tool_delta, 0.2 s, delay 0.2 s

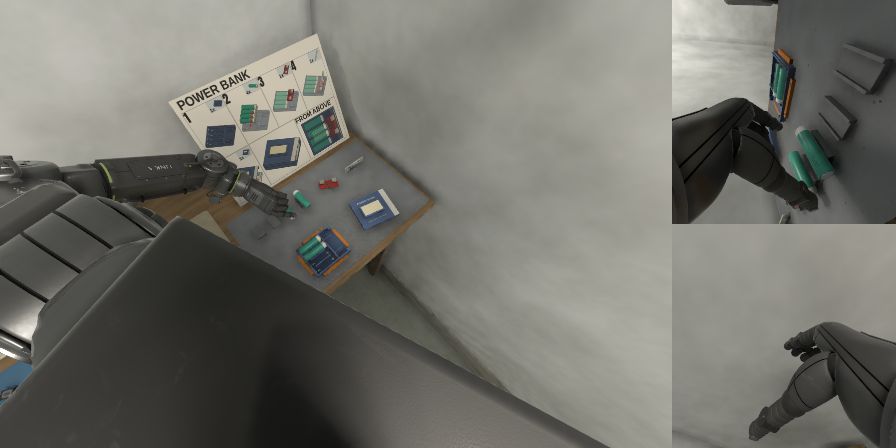R 248 29 305, -42 27 87, 91 13 40, 81, tips 13 -10 103, 18 89 104, 3 90 105, -11 90 102, -24 88 86. L -143 619 376, 50 75 42, -65 1 76, 55, tips 13 7 104, 13 -85 105, 5 -36 62, -8 -34 55, -18 -33 50. Base. Head 28 63. Camera 666, 0 89 45, 100 0 0

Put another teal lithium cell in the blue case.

R500500500r500500500 L513498516500499500499t499500500i501500500m500500499r500500500l500500500 B500500500
